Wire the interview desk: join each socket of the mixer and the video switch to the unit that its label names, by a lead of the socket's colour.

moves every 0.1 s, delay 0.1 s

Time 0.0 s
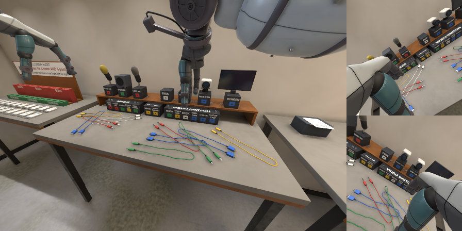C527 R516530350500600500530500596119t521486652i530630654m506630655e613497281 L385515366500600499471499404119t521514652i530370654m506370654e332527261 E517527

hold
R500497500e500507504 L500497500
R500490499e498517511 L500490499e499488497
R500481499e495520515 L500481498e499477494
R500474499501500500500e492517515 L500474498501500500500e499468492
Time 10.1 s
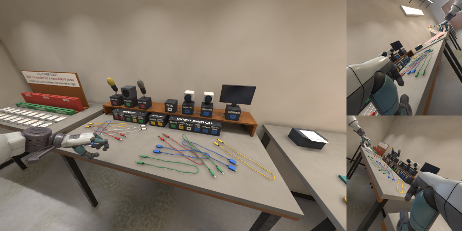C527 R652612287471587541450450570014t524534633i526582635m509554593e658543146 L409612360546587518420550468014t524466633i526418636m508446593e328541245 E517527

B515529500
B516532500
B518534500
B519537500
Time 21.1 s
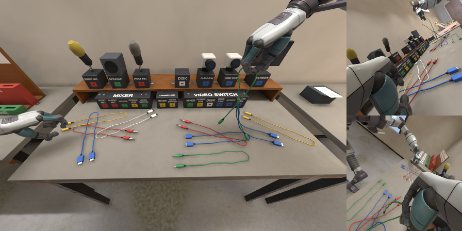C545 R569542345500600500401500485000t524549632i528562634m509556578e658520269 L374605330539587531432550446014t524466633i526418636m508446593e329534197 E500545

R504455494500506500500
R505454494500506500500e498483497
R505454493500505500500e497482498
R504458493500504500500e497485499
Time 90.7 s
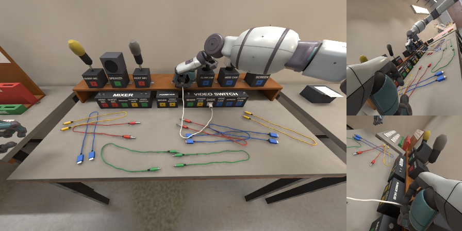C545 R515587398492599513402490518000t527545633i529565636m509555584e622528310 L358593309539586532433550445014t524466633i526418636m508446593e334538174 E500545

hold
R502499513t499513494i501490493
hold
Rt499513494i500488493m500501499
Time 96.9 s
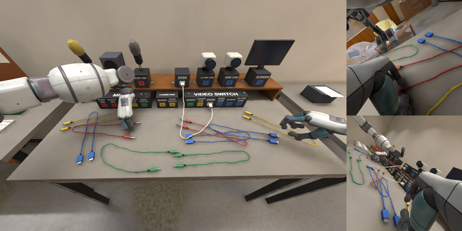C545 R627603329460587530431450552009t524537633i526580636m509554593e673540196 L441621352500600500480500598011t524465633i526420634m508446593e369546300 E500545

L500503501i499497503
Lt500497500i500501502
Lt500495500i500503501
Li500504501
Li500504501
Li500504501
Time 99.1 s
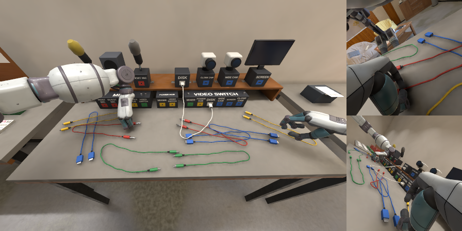C545 R627603329460587530431450552009t524537633i526580636m509554593e673540196 L441621352500600500480500598000t525453632i528432634m509446584e369546300 E500545

L499485500500499500500
L497471499500498500500t501493497m500499497e494486496
L493462497500495500500e489482491
L483458494500487500500e480481482
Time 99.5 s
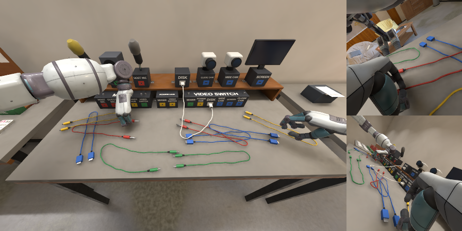C545 R627603329460587530431450552009t524537633i526580636m509554593e673540195 L440613352500600500478500598000t525453632i528432634m509445580e368543299 E500545

L472459491500479500500e470483470
L463461489499473500500e464486461
L461461488499471500500e463487456
L460465491499469500500e467489457
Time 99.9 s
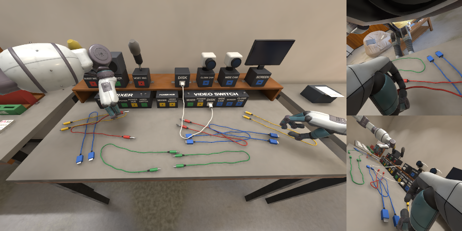C545 R627603329460587530431450552009t524537633i526580636m509554593e673540196 L429597348499600500451500587000t525453632i528432634m509445579e358536288 E500545

L459468496499469500500e470492457
L458475504499469500500e476493462
L457483512499468500500
L457490521499468500500
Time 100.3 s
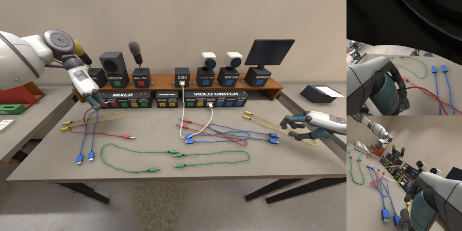C545 R627604329460587530431450552009t524537633i526580636m509554593e673540196 L413586348499600499419500558000t525453632i528432634m509445579e345533272 E500545

L457499528499468499500
L459505534499470500500
L460508538500471500500e498500497
L462511539500472500500
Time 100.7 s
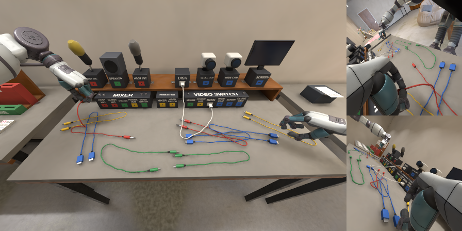C545 R628604329460587530431450552009t524537633i526580636m509554593e673540196 L396585359500600496402501518000t525453632i528432634m509445579e341534264 E500545

L465511539501474500500
L474510536501481501500
L485509533501489501500
L495508528501495501500e511498520
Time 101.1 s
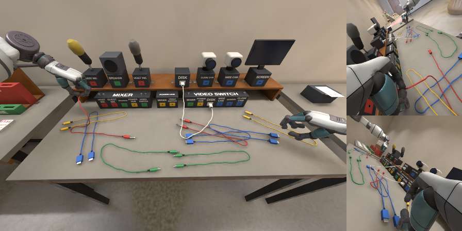C545 R628603329460587530431450552009t524537633i526580636m509554593e673540196 L383588373502600496401501486000t525453632i528432634m509445579e342534266 E500545

L499506523e511497519
L501503514e507499512
hold
hold
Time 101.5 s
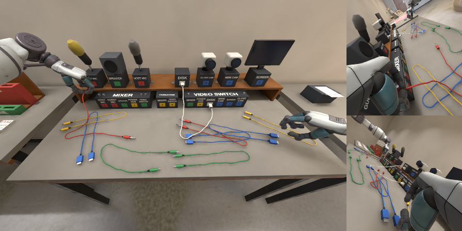C545 R627604329460587530431450552009t524537633i526580636m509554593e673540196 L382591381501600496401501484000t525453632i528432634m509445579e346534273 E500545

hold
hold
L501500501
L501496504
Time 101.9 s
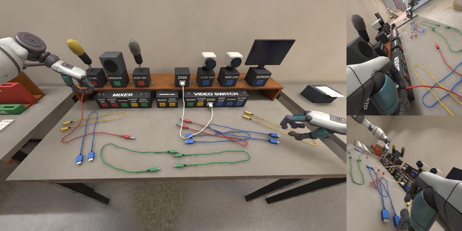C545 R627603329460587530431450552009t524537633i526580636m509554593e673540196 L382590381501600497401501484000t525453632i528432634m509445579e346534273 E500545

L502492508500499500500
L502493510
L501497510
L502501508
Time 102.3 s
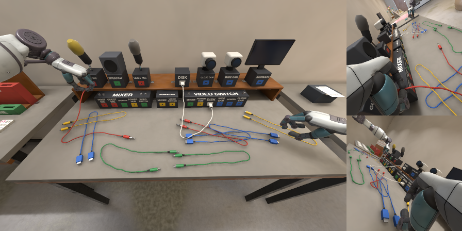C545 R627603329460587530431450552009t524537633i526580636m509554593e673540196 L383588384501600497401501483000t525453632i528432634m509445579e348533275 E500545

L504503506
hold
L502501501
R500500500 Lt501494498m500499499
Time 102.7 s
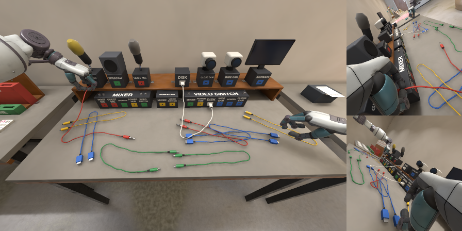C545 R627603329460587530431450552009t524537633i526580636m509554593e673540195 L384589386501600497401501483000t525453632i528432634m509445579e349534278 E500545

Lt500497499i500503499
Lm500499500
Lm500500501
L500500502501500500500t501494498i501505498
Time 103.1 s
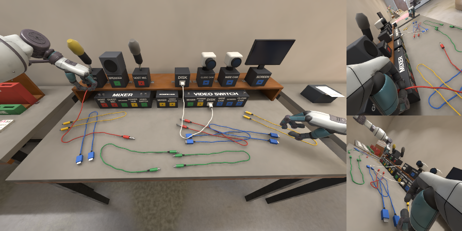C545 R627603329460587530431450552009t524537633i526580636m509554593e673540196 L384589386501600497401501483000t524453633i527432635m509444578e349534278 E500545

L500500504503499501500t501494497i501506497
L500500506505499501500t501493497
L500499506506499501500
L499499507506498501500
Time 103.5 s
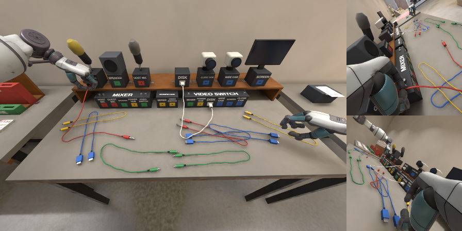C545 R627603329460587530431450552009t524537633i526580636m509554593e673540196 L384589388500600501402500482000t525453633i527432635m509444579e349534277 E500545

L500500507505498501500t500492496i501507496
L500500509504499501500t501491496i502508496
L499500512503499501500t501489495i502510495m500500499
L498499515t501488494i502511494e507495511
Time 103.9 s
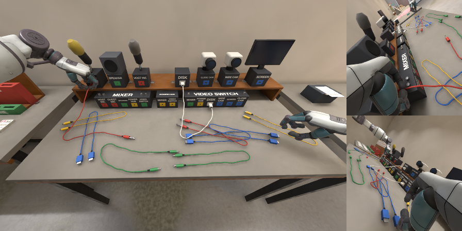C545 R627603329460587530431450552009t524537633i526580636m509554593e673540196 L384589391499600508402500480000t525452633i528433635m509444579e348534276 E500545

L498499516t501486493i502512493e509496513
L499498513t502485492i503513492
L499499511t501485492i502512493
Li502513493
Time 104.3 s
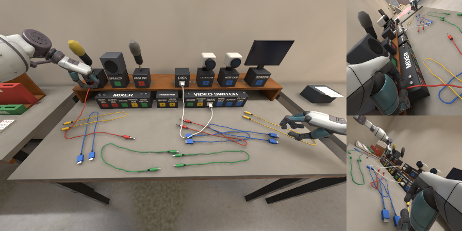C545 R627603330460587530431450552009t524537633i526580636m509554593e673540197 L383589394498600508402500480000t525452633i528433634m509444578e349534279 E500545

R499501503500500500500
hold
hold
Lt501487493i502511493
R500502503 L498500508t500490495i501509495m500500501
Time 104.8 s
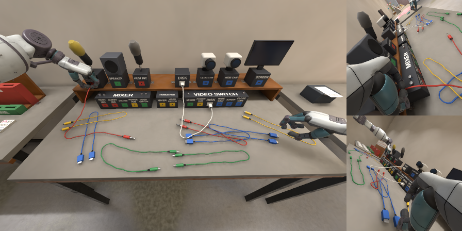C545 R627603330460586530431450552009t524537633i526580636m509554593e673540197 L383589394498600509402500480000t525452633i528433635m509444578e350534279 E500545

L496501502t500492497i501506497m500500503
L496502499t500494497i501505497m500501503
L496502499t500500499i500499499m500501506
Lt499507500i499492500m500500506
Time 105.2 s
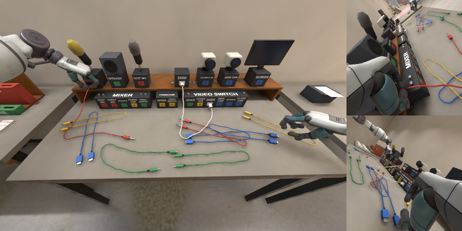C545 R627604329460587530431450552009t524537633i526580636m509554593e673540196 L383589393498600509402500480000t525452633i528432635m509445581e348534277 E500545

Lt499510502i498489501m500500510
Lt499510501i498490501
Lt500505500i499492501m500501505
Li499497500m500500502
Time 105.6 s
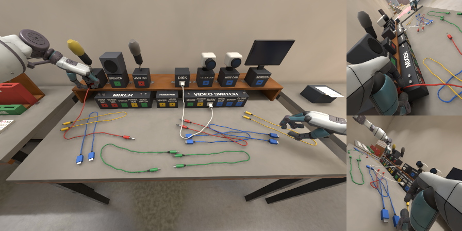C545 R627603330460587530431450552009t524537633i526580636m509554593e673540196 L382589393498600509402500479006t524461634i526423635m509445591e349534277 E500545

Li500501500m500500502
L500496495i500502500
L500489486
L500482475t500497500i500502500
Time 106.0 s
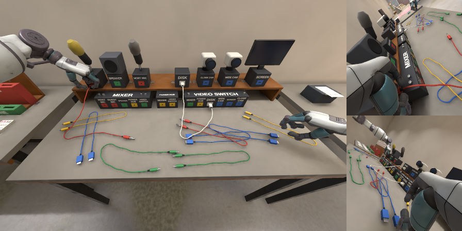C545 R627604329460587530431450552009t524537633i526580636m509554593e673540196 L382589391498600508402500480009t524463633i526421635m509446593e348534276 E500545

L502479464499499500500t500499500e481492467
Re500500500 L503479455t501495498i501505498m500500497e479493461
L504481448498498499500t500499500i500502500m500500499e478496455
L504485445498497498500t500498499i500503499e478499450
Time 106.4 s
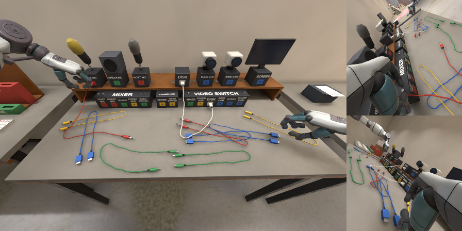C545 R627603329460587530431450552009t524537633i526580636m509554593e673540195 L383580376497600508402499478004t524459632i527424634m509446592e341531264 E500545

L504495442497496499500t500494498i501507498m500500498e480502448
L505503443497497499500t500500501i500500501m500500501
L505511444497497499500
L504523447497497498500
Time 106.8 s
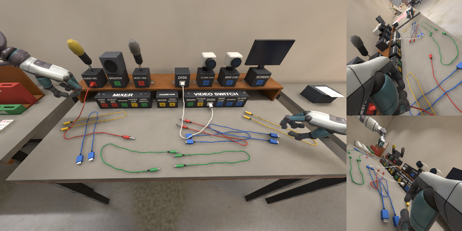C545 R627603329460587530431450552009t524537633i526580636m509554593e673540196 L386579354498600506403499474000t524457632i527427634m509446592e333532244 E500545

L504532451497497498500
L504538454497498498500i500499500
R500500500 L504541457497498499500
L503542459498498499500
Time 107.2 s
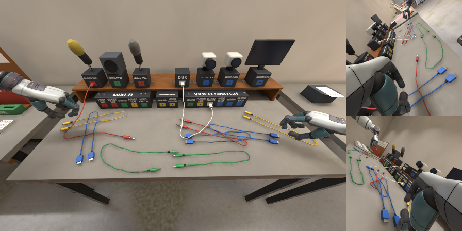C545 R627603329460587530431450552009t524537633i526580636m509554593e673540196 L387591334499600502405500470003t524459633i527425636m509446593e329536225 E500545

L503541462498498499500
L502539469
L502535481
L501527493
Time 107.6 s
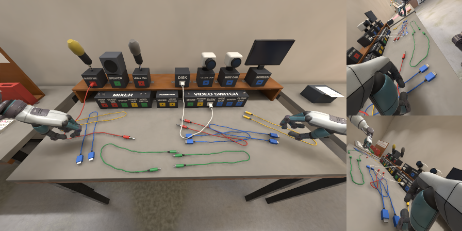C545 R627603329460587530431450552009t524537633i526580636m509554593e673540196 L389606321500600500405500468003t524459634i527424636m509446593e328537211 E500545

L500514499
L500504500
hold
hold
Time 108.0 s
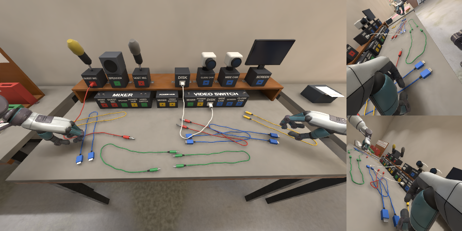C545 R627603329460587530431450552009t524537633i526580636m509554593e673540195 L389613319500600500405500468003t524459634i527424636m509446593e328537210 E500545

L509505501
L517511501
L520515501
L516516501
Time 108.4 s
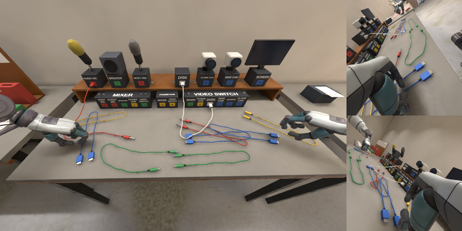C545 R627603329460587530431450552009t524537633i526580636m509554593e673540196 L393615319500600500405500468003t524459634i527424636m509446593e329538212 E500545

L510516500
L504515499
L501509500
hold
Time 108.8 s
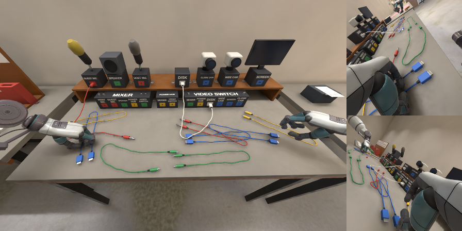C545 R627603329460587530431450552009t524537633i526580636m509554593e673540196 L397621319500600500405500468003t524459633i527425635m509446593e329538215 E500545

Lt500496500i500503501
Lt500495500i500504501
hold
Lt500496500i500504501
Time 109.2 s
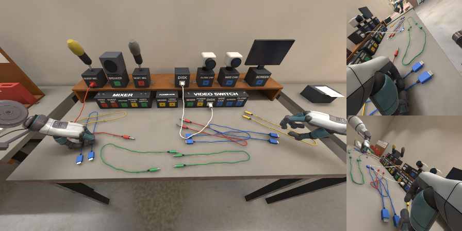C545 R627603329460587530431450552009t524537633i526580636m509554593e673540196 L397621319500600500405500468000t524455633i527428634m509446593e328538215 E500545

Lt500497500i500504501
Lt500497500
Lt500497500i500504501
Lt500496500i500504501
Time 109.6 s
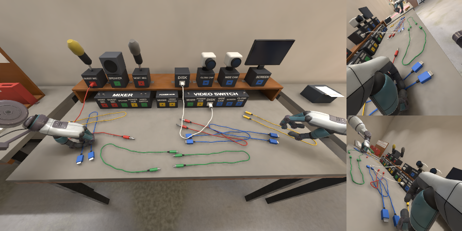C545 R627603329460587530431450552009t524537633i526580636m509554593e673540196 L397621319500600500405500468000t524452633i527431635m509446593e328538215 E500545

Lt500496500
Lt500495499i500501500
Lt501497498i501503499
Lt502489493i502511494m500500497
Lt503483489i504517490m500501496
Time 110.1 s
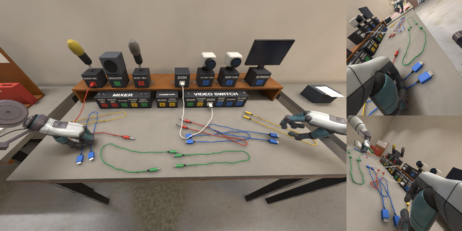C545 R627603329460587530431450552009t524537633i526580636m509554593e673540196 L397621319500600500405500468000t524450634i527432635m509446593e328538215 E500545

Lt503481488i504518489
Lm500500496
Lm500500496
Lm500500496
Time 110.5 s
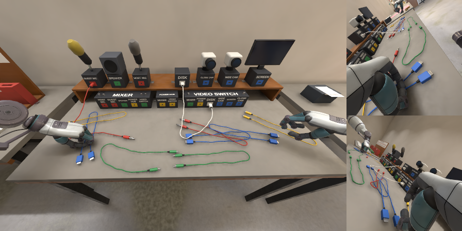C545 R627603329460587530431450552009t524537633i526580636m509554593e673540196 L397621319500600500405500468000t524449633i528434634m509446588e328538215 E500545

Lm500500496
Lm500500496
L499502500m500500496
L499495500m500500497
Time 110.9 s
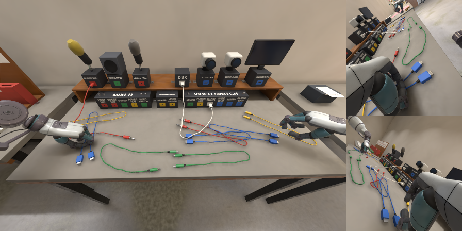C545 R627603329460587530431450552009t524537633i526580636m509554593e673540196 L397621319500600500405500468000t524449633i528434634m509446583e328538215 E500545

L501485502500499500500m500499497
L505472507500497500500
L511464513500496500500m500498498
L516462517500495500500
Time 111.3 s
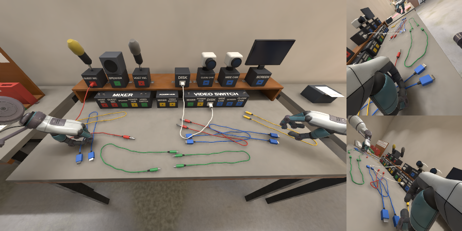C545 R627603329460587530431450552009t524537633i526580636m509554593e673540196 L397616320500600500406500466000t524449633i528434634m509445579e329538215 E500545

L520466518500494500500
L526473519500493500500
L532480520500491500500
L537487520500490500500
